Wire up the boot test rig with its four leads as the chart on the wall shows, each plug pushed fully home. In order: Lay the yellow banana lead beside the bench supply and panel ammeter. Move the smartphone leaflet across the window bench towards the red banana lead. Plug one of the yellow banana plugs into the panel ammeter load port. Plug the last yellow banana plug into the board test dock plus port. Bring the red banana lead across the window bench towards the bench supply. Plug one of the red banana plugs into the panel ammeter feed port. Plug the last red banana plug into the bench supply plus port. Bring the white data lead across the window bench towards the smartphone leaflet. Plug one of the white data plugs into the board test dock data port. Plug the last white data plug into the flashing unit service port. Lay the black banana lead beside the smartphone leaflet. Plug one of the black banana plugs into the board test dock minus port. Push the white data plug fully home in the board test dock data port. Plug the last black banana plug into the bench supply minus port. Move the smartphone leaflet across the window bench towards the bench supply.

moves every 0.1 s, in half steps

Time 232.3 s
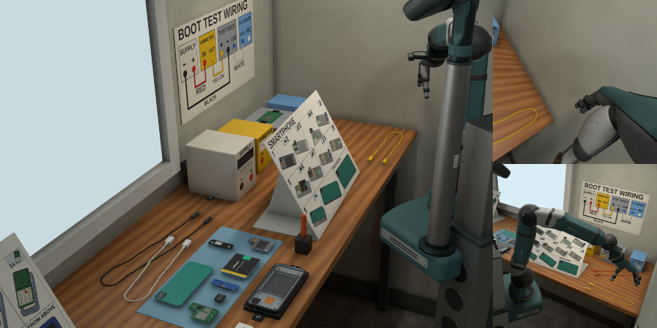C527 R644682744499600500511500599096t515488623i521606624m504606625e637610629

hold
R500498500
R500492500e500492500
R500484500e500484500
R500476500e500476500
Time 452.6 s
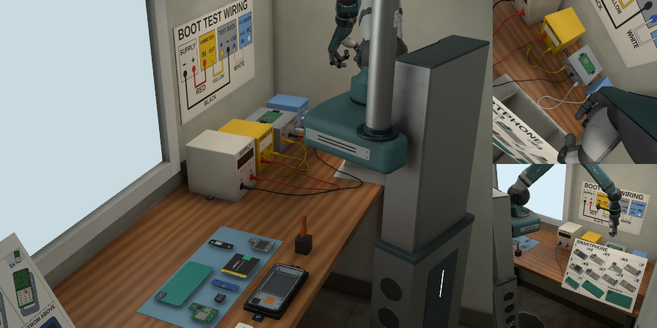C527 R582654734557582498424553538018t517524606i517570608m506544574e576542657

R515492510499488497500
hold
hold
hold
Rt500498504i500504506m500499504
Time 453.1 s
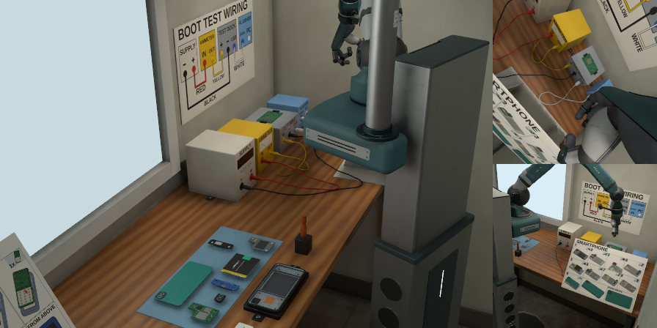C527 R584653736558581500423555534018t517524606i517570608m506544574e577542657

Rt501489513i500515514m499501520
Rt502476517i501527516m498522541
Rt498469512i503529509m498555544
Rt499476505i505519502m499553529
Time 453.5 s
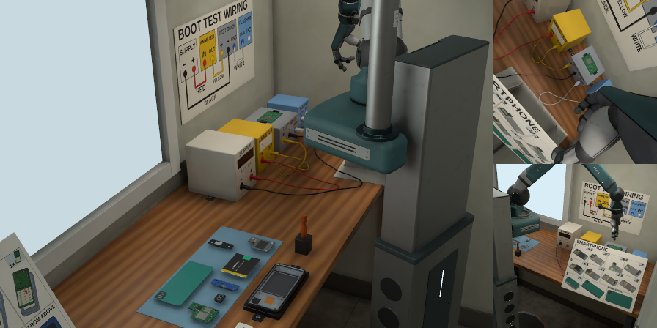C527 R584653736558581500423555534051t519507622i517593625m505553607e577542657

Rt498488500m500537509
Rt499495499m500518500
Rm500510500
hold
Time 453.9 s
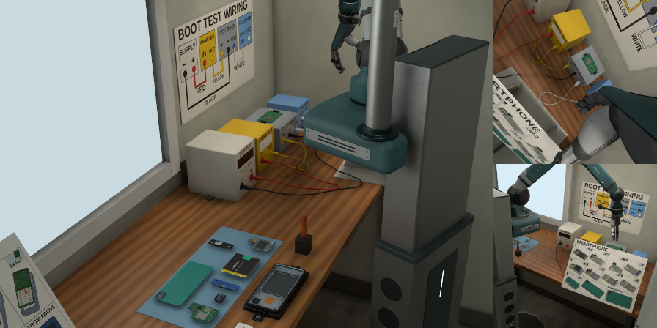C527 R584653736558581500423555534096t516488623i521605624m504605625e577542657

R504506497t499512501i500489501m500488500
R511516492500502500500t499511501i500488501m500488499
R516524491t499514500i500487500m500489499
R517526489500502500500t500511500i500489500m500488500
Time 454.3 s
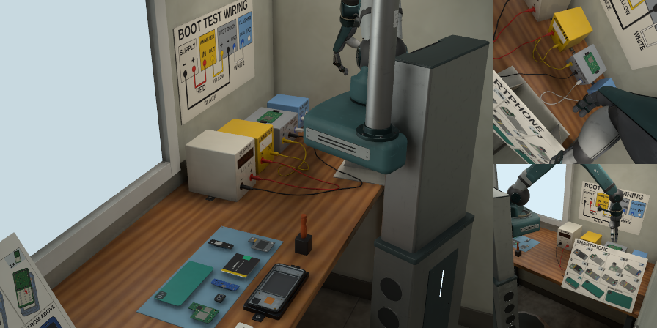C527 R586655735558581500424555534078t515500624i521593625m504594625e577543658

R512520490t500513500i500488500m500488500
Rt500514500i500488500m500488500
R501502498t500512500i500489500m500488500
Rt500510500i500489500m500488500
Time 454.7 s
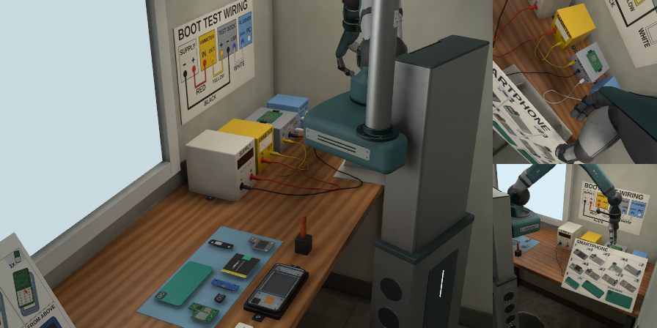C527 R588658733558581500424555535048t515516624i521578626m504579625e578543658

Rt500508500i500495500m500494500
Rt500502500i500495500m500495500
Rt500503500
Rt500503499i500496499
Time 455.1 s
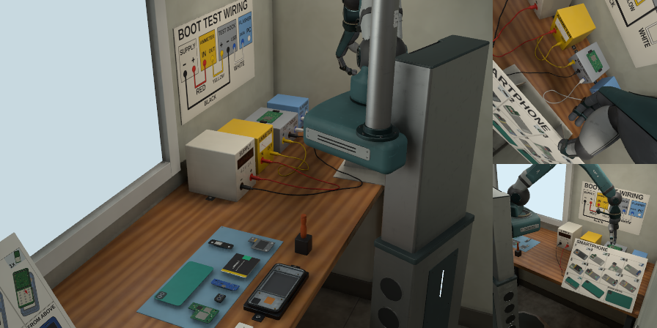C527 R588658733558581500424555535034t515522624i521571626m504571625e578543658

R509512496t500500499i500499500
R519532490501498498500t501507499i500495499m500497499
R528550485t500499500i500501500m500499500
R531558485501498498500t500505499i500497499m500498499
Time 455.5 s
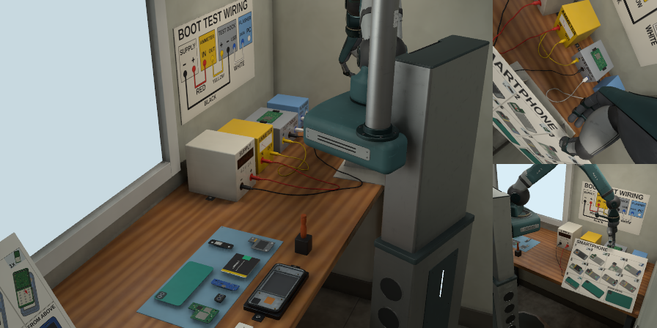C527 R591664732559581500424555534027t515526624i521567625m504569625e580545660

R530556486t500498501i500503501m500501501
R527552487t500498501
R519536490
R510516494500500500500i500501500
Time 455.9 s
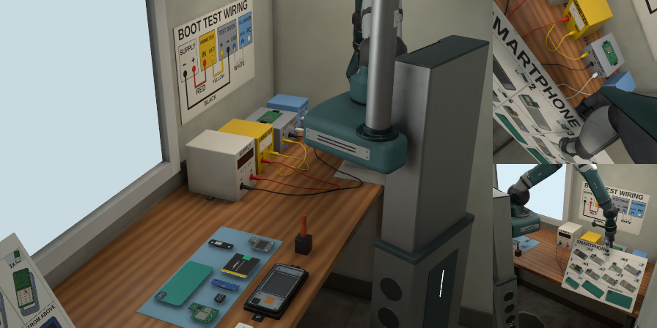C527 R596674729560580501424556534031t515524624i521570626m504570626e582549664

R501502498
Rt500502500i500497500m500498500
Rt500505500i500494500m500494500
Rt500505500
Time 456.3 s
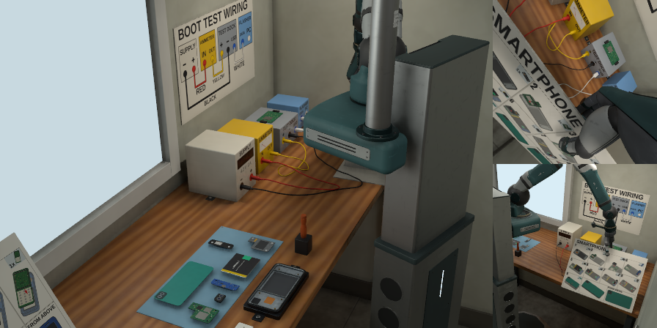C527 R597674729560580501424556534027t515525624i521567626m504568626e582549664

Rt500505500i500494500m500494500
Rt500504500i500494500m500494500
Rt500504500i500494500m500494500
Rt500504500i500493500m500494500
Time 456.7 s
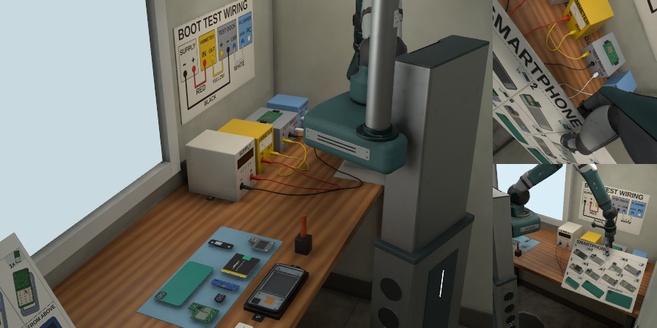C527 R597674729560580501424556534014t515531624i521560626m504560626e582549664

Rt500505500i500493500m500494500
Rt500505500i500493500m500494500
Rt500505500i500494499m500494499
Rt500505500i500496499
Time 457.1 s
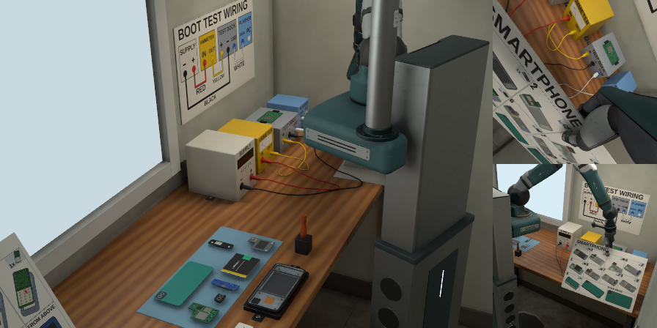C527 R597674729560580501424556534002t516536625i521553626m504553626e582549664

Rt500501500i500496499m500499500
Rt501513495i499490496m500496498
Rt502523489i498482492m501492495
Rt503530485i497478489m501489494
hold
R514492496
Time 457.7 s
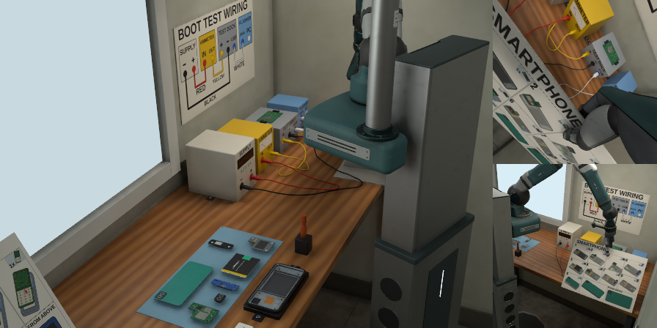C527 R597674729560580501424556534000t515539624i521551626m505551625e582549664

R533482488499500497500
R557470482
R572462484500498496500
R575452486
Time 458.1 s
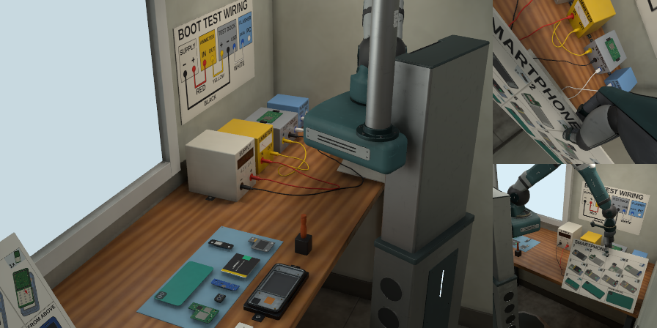C527 R604670727561580500425557534000t516538624i521551626m505551625e586546660

R570440483499500497500
R559436483499500497500
R545440483
R526458489498500499500
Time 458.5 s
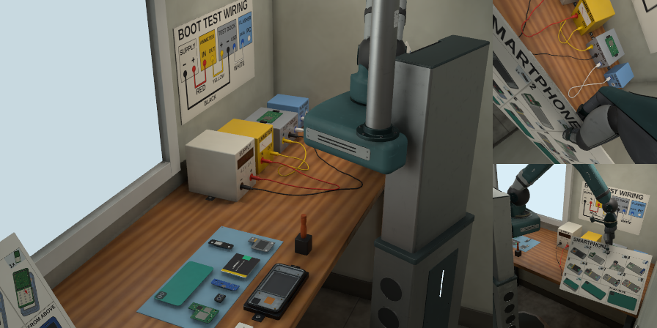C527 R618658723563578501426559533000t516538624i521551626m505551625e590540653

R512480495
hold
hold
hold
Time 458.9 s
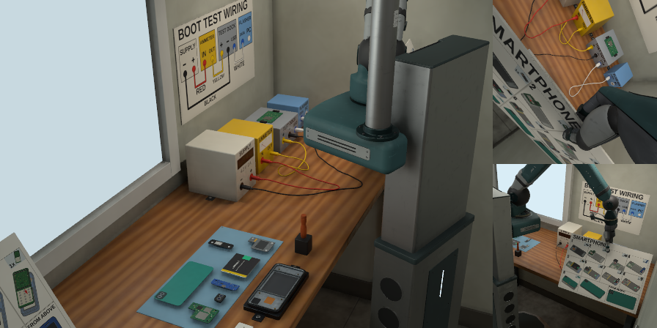C527 R619655723563578500426559533000t516538624i521550626m505551625e590539652

R503498499
hold
R505498498
hold
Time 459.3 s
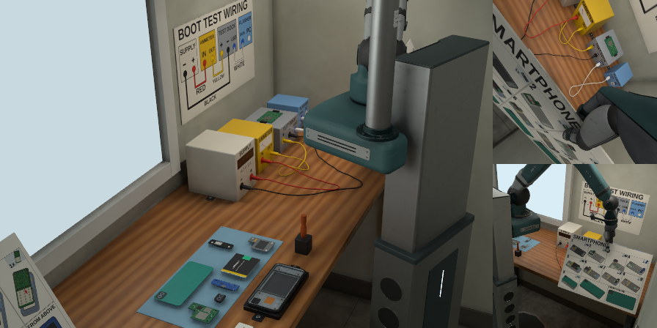C527 R619655723563578500426559533000t516538624i521550626m505551625e590539652

hold
hold
R475496487
R448496475
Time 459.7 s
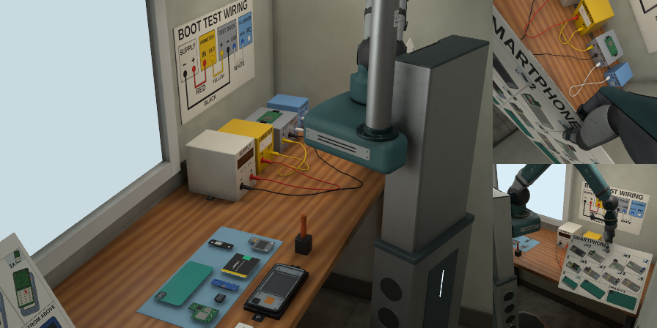C527 R618655722562578500426559533000t516538624i521550626m505551625e590539651

R425494463501500503500
R417494456501500503500
R413494450501500503500
R415494446500500504500
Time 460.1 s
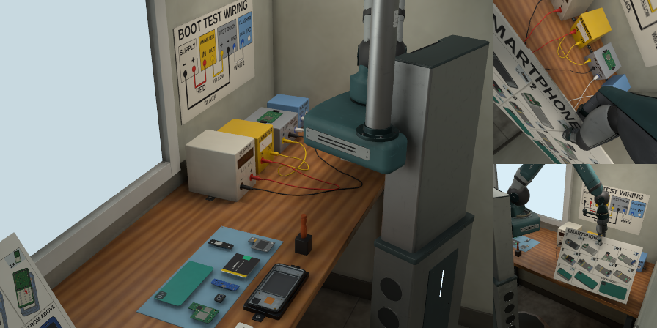C527 R602654713561579501425557534000t516538624i521550626m505551625e583533644

R417494443
R420494437498500504500
R422494434498500504500
R425494431498500504500
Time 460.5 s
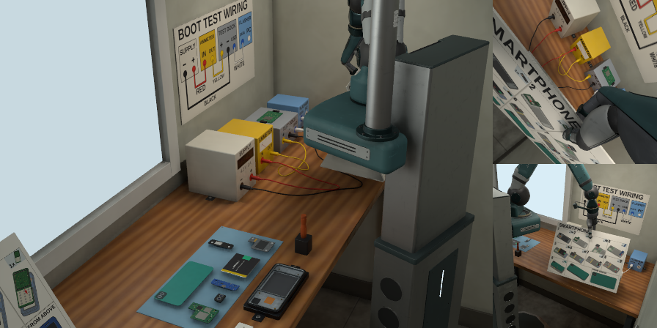C527 R587653703559581501423555533000t516538624i521550626m505551625e577529635

R425494433497500505500
R424496435495502504500
R419496439491504504500
R417498443489504503500
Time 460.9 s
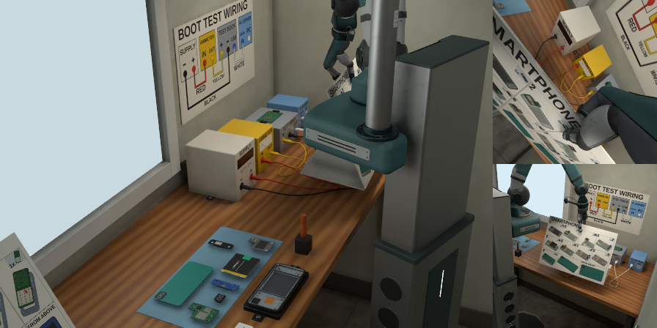C527 R570653688556583499422553533000t516538624i521550626m505551625e573526626

R418500441487506502500
R420500437486506501500
R424498430485506499500
R427500428485508499500
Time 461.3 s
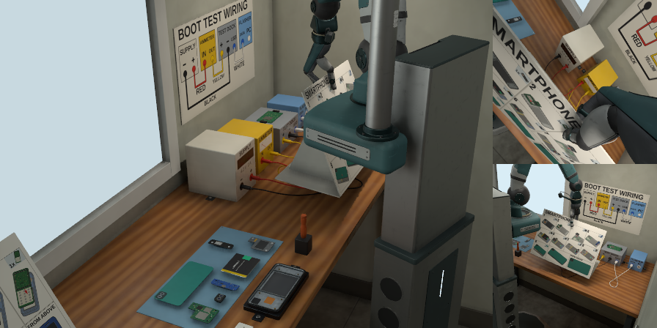C527 R555653675554583489422555530000t516538624i521550626m505550625e569525622

R436504423488508498500t504530486m500492496
R446512426488508496500
R462530444491506495500
R477548466493504496500
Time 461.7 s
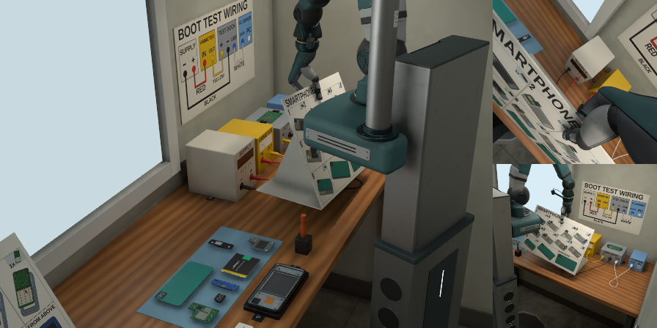C527 R545654661555581481424558530000t516538624i521551626m505550625e566525620

R491556484
R497554494
R499546497
R497538501
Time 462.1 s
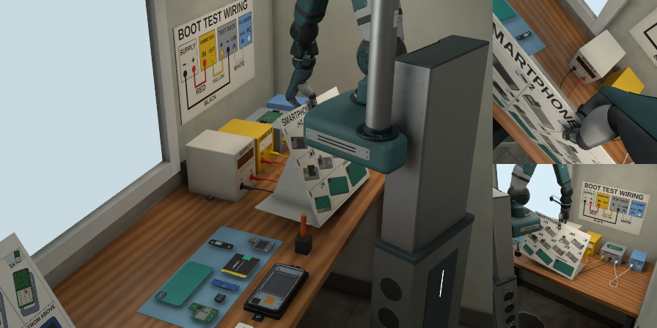C527 R543665658556580479425560530000t516538624i521551626m505550625e559529630

R490532506502500501500
R483528507505498503500
R477522508507498504500
R476516508507498504500
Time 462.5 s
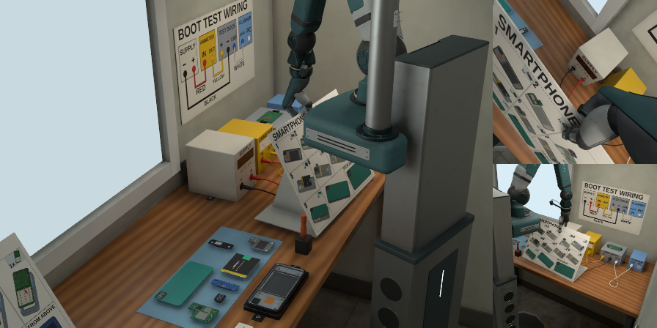C527 R540672659554582481424557531000t517538624i521551626m505549624e554532635

R484510505504498502500
R495506504
Rt502530485m500495497
hold
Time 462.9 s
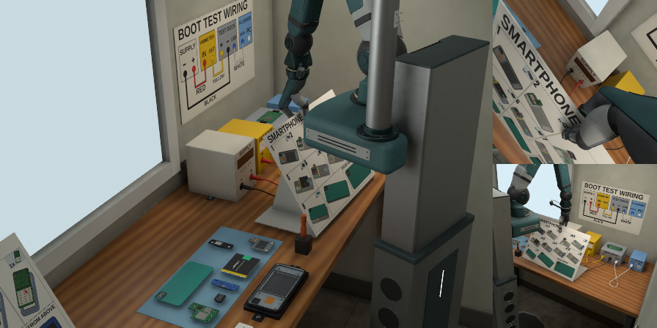C527 R538673660554583483423556531000t517538624i521550626m504549624e553532635

R501506503t501523490i498484493m500496498
Rt500508498i499494498m500499500
Rt500499500i500501500m500501500
Rt500497500i501504500m500503500
Rt500496499i500506500m500506500
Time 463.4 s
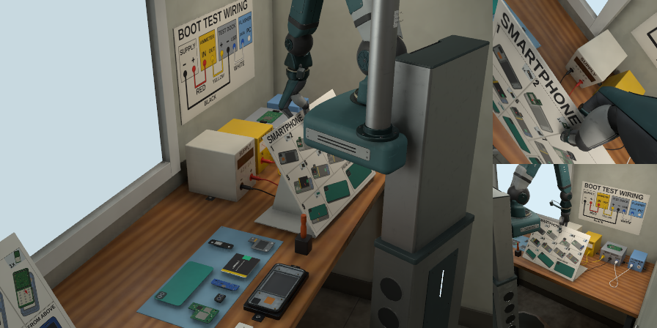C527 R538674660554583483423556531002t518534625i521552625m504551624e553533636

Rt499490499i500516499m500513500
Rt498490499i500512500m500512501
Rt497491499m500509501
R497496501t498496500m500505501
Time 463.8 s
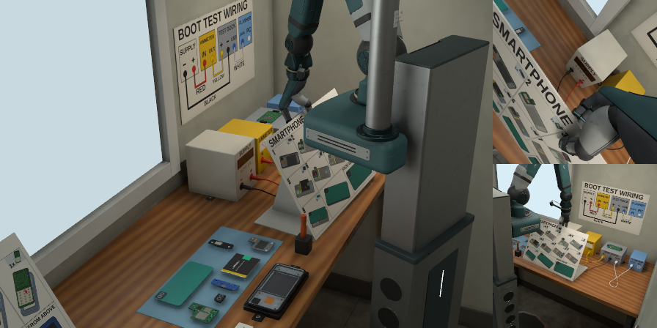C527 R538674660554583483423556531026t515524624i521565625m504563625e553533636

R489480503500498500500t499501500
R480462508500496500500t500504501i500501500m500502500
R473446513500494500500
R469438515500494500500t500502500i500502500m500502500
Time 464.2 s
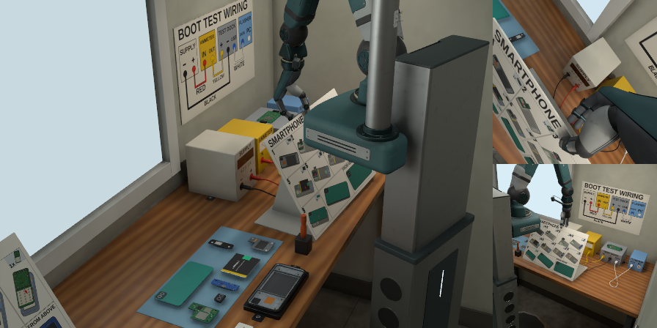C527 R533665662554583485422556528025t515526624i521566625m504566625e555530631

R467436516500494500500
R471444512500494500500
R483466507
R494486503
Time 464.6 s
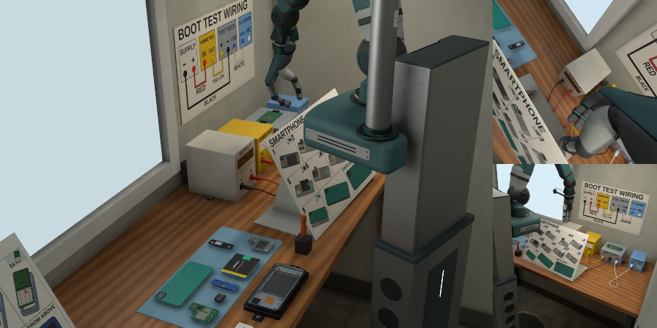C527 R529656664554583487421556526026t515526624i521567625m504567625e559527625

hold
hold
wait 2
R497502501
hold
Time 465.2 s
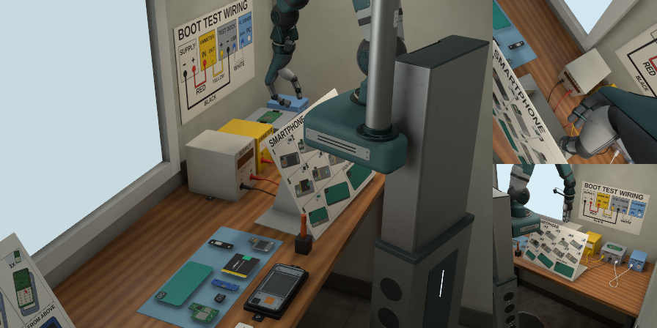C527 R528656664554583487421556526026t515526624i521567625m504567625e558527625

hold
hold
R509494525504504502500t500497500i500502500m500503500
R518490552507510504500t500494500i500506500m500506500
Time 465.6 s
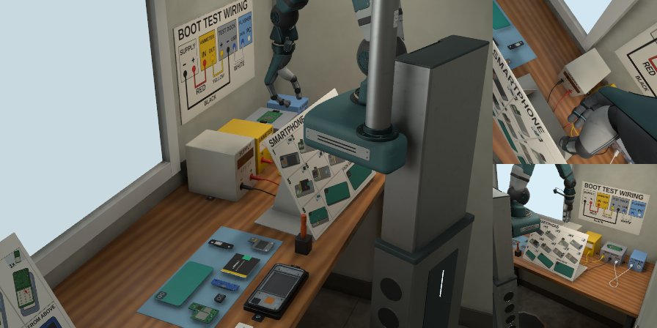C527 R528656665554583487421556526026t515526624i521567625m504567625e559527625

R532486576511514506500
R542484588512516507500t500495500i500506500m500505500
R553482593515516506500t500495500i500505500m500505500
R561482593515516506500t500494500i500505500m500505500
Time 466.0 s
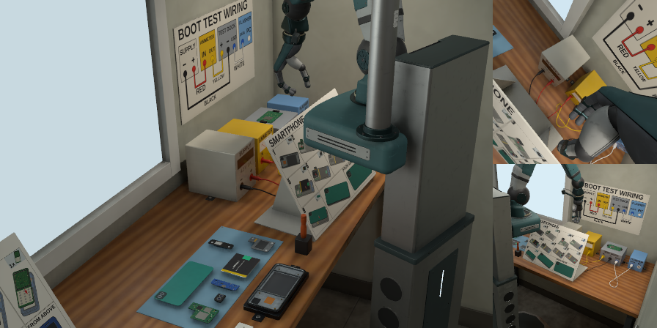C527 R536653683549587488423549540040t515519624i521575625m504575625e562528628

R570482591516516504500t500494500i500505500m500505500
R575482589516516504500t500495500i500505500m500505500
R580482583517516502500t500495500i500505500m500505500
R587482580518516500500t500495500i500505500m500505500
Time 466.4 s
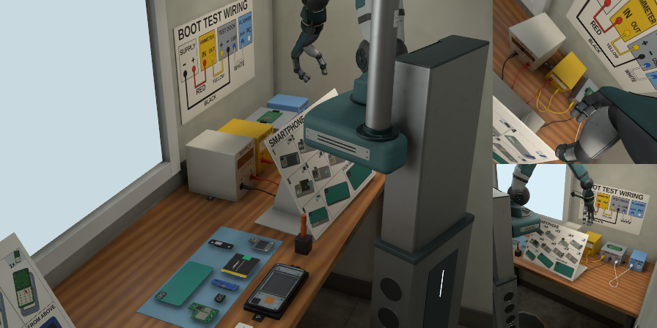C527 R550649701545589492427542554053t515513624i521581625m504581625e567528632

R591484571516514499500t500494500i500505500m500505500
R594484566514514499500i500504500m500505500
R593486560514514499500t500495500i500505500m500505500
R588486551514514499500t500495500i500505500m500504500
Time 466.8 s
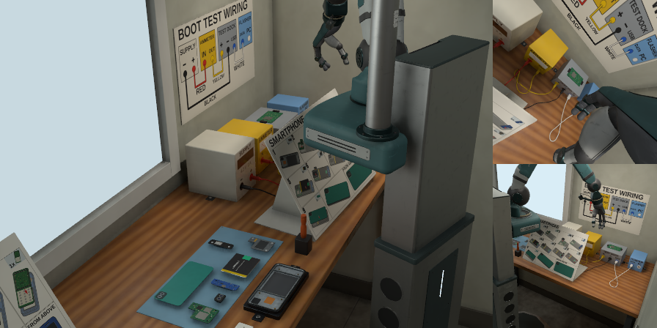C527 R567646714545589496434536565065t515507624i521587626m504587625e573529635

R579488539513510498500m500504500
R566490530508508497500m500502500
R541494517505504498500
R517498507
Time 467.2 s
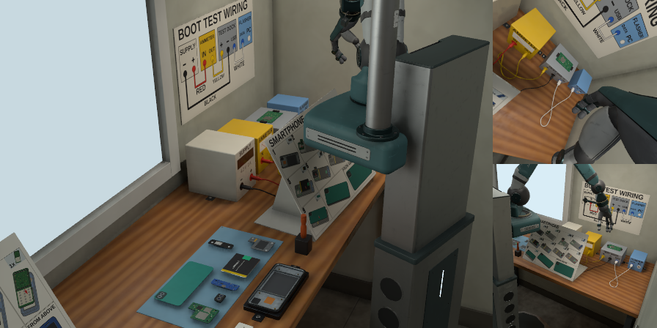C527 R579644721546589498438533571072t515503624i522590626m504590625e576529637

hold
R503500499500500500500
hold
hold
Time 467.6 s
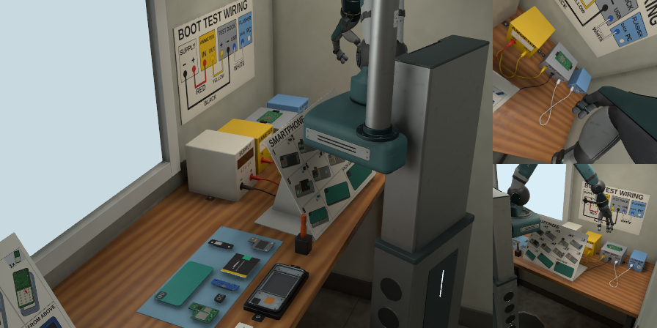C527 R580644721546589499439533572072t515503624i522590626m504590625e576529636

hold
hold
hold
hold
